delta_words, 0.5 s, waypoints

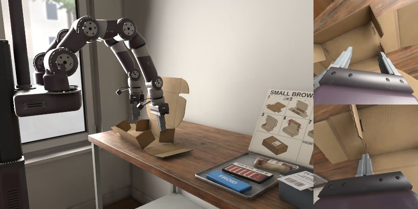R 18 321 1243, 15 99 8, -49 0 87, 0. L -118 290 1400, 0 100 0, 5 0 100, 78. Base. Camera 411, 0 16 99, 100 3 0

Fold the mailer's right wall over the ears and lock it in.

R right 2 down 5 away 1 tipaway 0 L left 39 down 1 away 18 cw 38 B500500500
